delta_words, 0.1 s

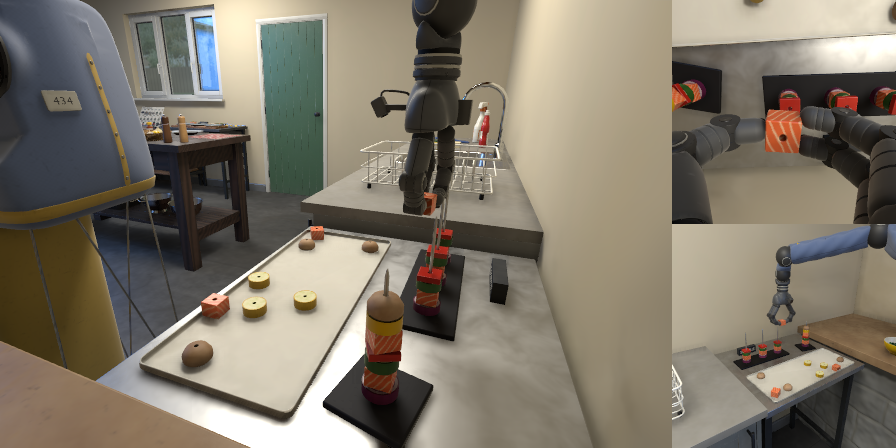R 130 151 497, -1 100 1, 46 -1 89, 27, tips 0 -27 158, 15 24 159, -15 23 160. Camera 340, 0 34 94, 100 -1 0

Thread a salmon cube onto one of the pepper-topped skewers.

R right 21 down 2 away 3 ccw 5 close 15t500503499i500497499m500497499
